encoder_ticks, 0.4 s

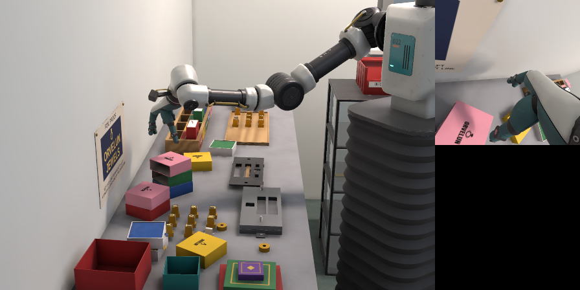R joints 53 11 46 -29 -88 66, 604 -443 156, -7 -2 -100, 22 -98 0, 96, tips 15 -12 123, 23 106 124, 6 107 125, -10 40 66, -21 39 59. Torso joints 387. Base. Camera 1318 1120 738, -47 -81 -34, -86 50 0
2648,2176,2576,1720,1047,2801,96,15,-12,123,23,106,124,6,107,125,-10,40,66,-21,39,59,387,0,0,2048

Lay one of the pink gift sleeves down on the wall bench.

2648,2178,2575,1723,1049,2801,96,15,-12,124,23,106,124,6,107,125,-10,40,66,-21,39,59,387,5,34,2109
